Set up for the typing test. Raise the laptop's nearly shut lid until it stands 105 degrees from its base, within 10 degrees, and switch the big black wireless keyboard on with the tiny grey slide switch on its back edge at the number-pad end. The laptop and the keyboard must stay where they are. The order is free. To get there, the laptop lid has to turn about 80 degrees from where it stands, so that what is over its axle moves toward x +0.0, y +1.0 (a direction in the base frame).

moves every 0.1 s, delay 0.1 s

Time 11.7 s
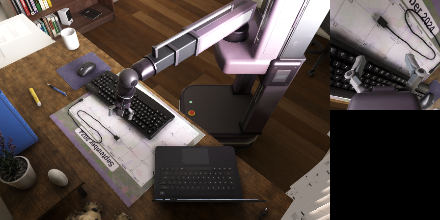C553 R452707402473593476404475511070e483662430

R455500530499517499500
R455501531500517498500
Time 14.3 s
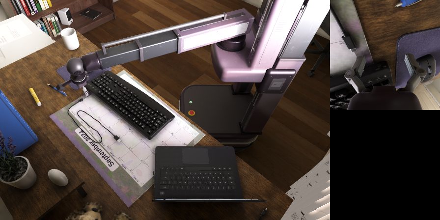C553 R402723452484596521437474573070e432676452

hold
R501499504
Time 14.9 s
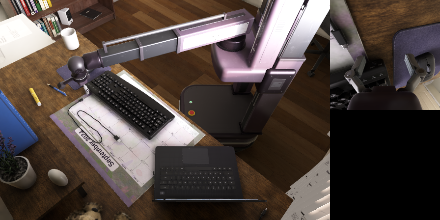C553 R403723456484596521437474573070e433676455

R497499506
R497500504
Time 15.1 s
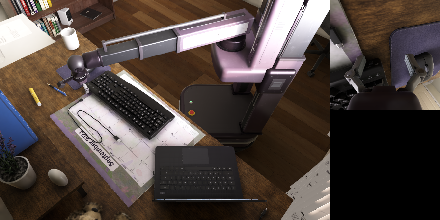C553 R402723457484596521437474573070e432676457

R497500503
R496500503
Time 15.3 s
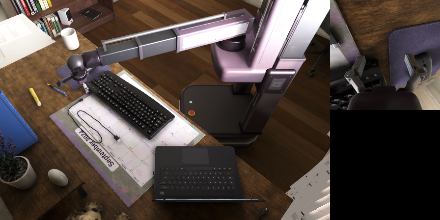C553 R401723458484596521437474573070e432676458

R496500504
hold
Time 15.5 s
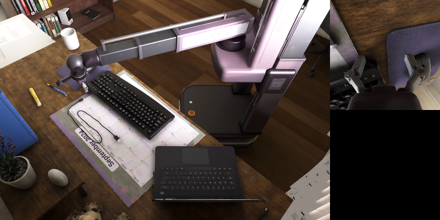C553 R400723458484597521437474573070e431676458

hold
R499500498
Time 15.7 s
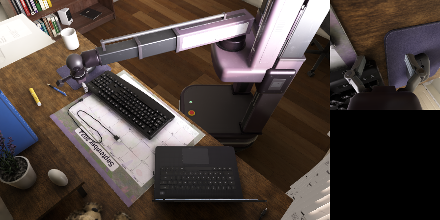C553 R400723458484597521437474573070e431676458

R499500495
R499500491
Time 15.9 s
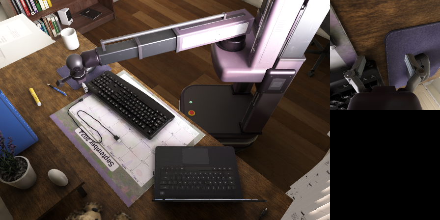C553 R400723458484597521437474573070e431676458

R499500490
R499500493
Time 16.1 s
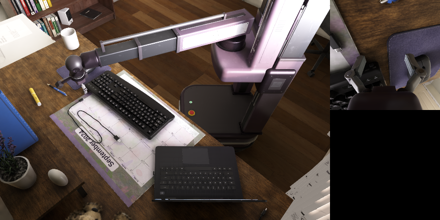C553 R400723456484596521437474573070e430676456

hold
hold
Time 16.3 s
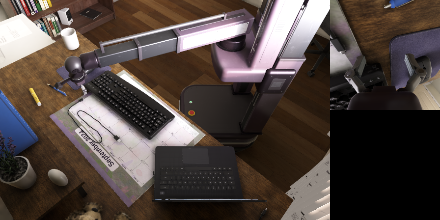C553 R400723455484596521437474573070e430676455

hold
R500498500
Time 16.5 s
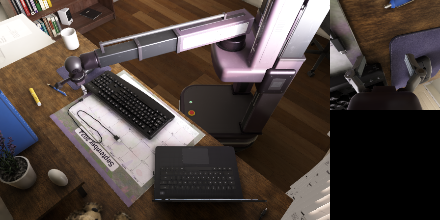C553 R400723455484596521437474573070e430676455

R500492500e500492500
R500484500e500484499
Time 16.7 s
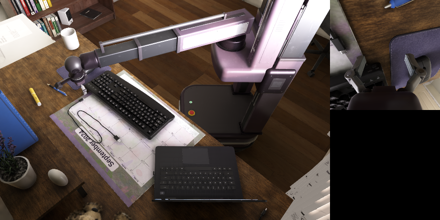C553 R400722455484596521437474573070e430676455

R500477500e500479499
R500472500e501477498
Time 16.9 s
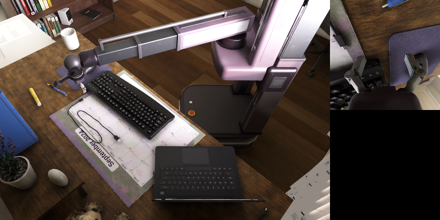C553 R400717455484596521437474573070e430670455

R500471500e501478498
R500472500e501478499
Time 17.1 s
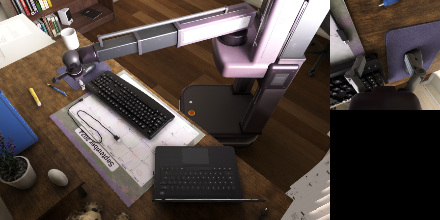C553 R400712455483596522437473573070e430665454

R500472500e500478499
R500471500e500478499
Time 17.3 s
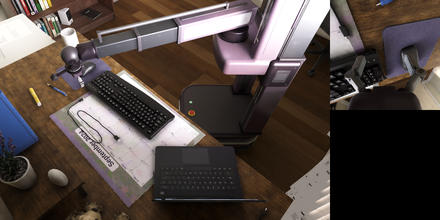C553 R400707455483596522437473573070e430660454

R500472500e500478499
R500476500e499478501
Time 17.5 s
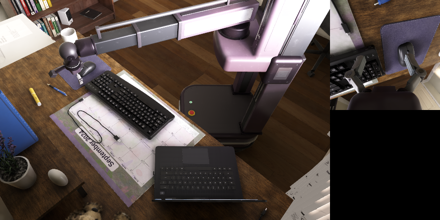C553 R400703455483596522437472573070e430658454

R500484500e499484501
hold
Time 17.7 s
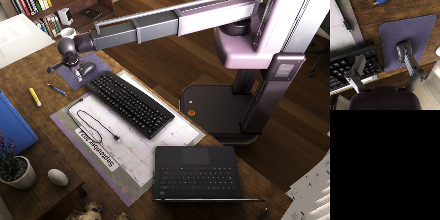C553 R400698455484596521437474573070e430651455

hold
hold
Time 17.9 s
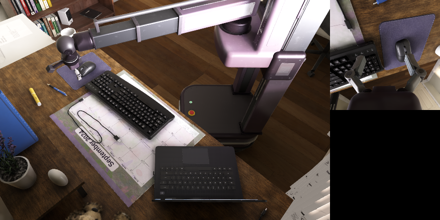C553 R400698455484596521437474573070e430651455

hold
hold
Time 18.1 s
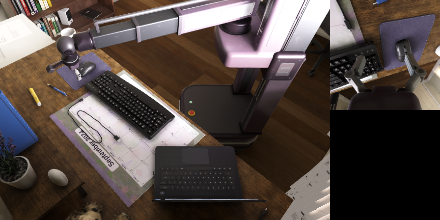C553 R400698455484596521437474573070e430651455

hold
hold
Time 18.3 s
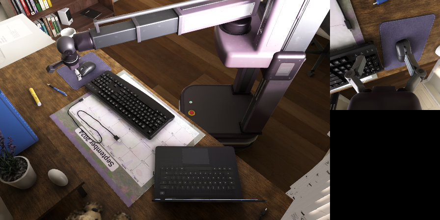C553 R400698455484596521437474573070e430651455

hold
hold
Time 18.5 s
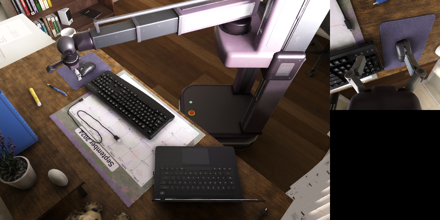C553 R400698455484596521437474573070e430651455

hold
hold
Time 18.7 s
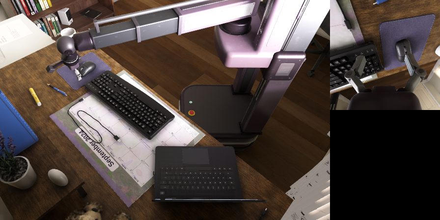C553 R400698455484596521437474573070e430651455

hold
hold
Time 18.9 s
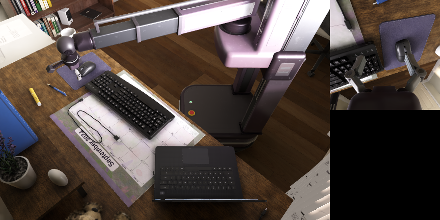C553 R400698455484596521437474573070e430651455

hold
hold
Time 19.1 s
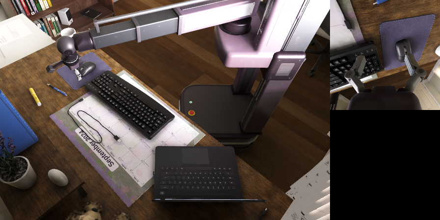C553 R400698455484596521437474573070e430651455

hold
hold
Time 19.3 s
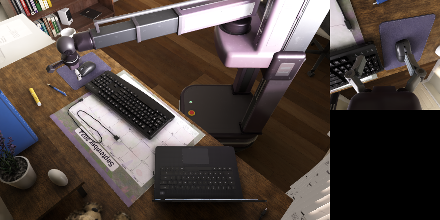C553 R400698455484596521437474573070e430651455

done
